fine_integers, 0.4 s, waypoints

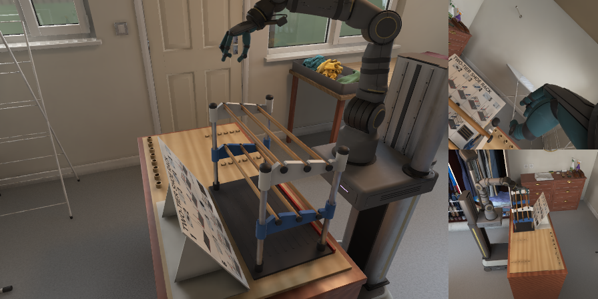R 469 -135 496, 25 8 -97, 97 2 25, 27, tips 15 20 101, 16 71 108, 4 48 94. Base. Camera 759 690 704, -25 -82 -51, -95 31 -2
46898,-13461,49635,20907,21515,3484,2674,1499,2039,10052,1556,7103,10827,379,4843,9398,0,0,0

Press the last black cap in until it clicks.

46892,-13462,49620,20899,21511,3486,8060,1233,-1055,10334,1956,8903,10427,525,9015,10533,0,6,0
